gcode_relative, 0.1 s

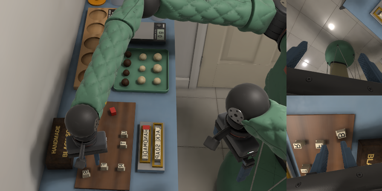R 909 18 64, -1 0 -100, 98 -19 -1, 28. L 595 242 250, 0 0 -100, 0 -100 0, 110. Camera 974 611 1038, -24 -61 -76, -93 36 1

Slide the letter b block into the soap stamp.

T1 G91 G1 X5.3 Y1.1 Z-5.9 A0.3 B-0.1 C0.3 S27.9
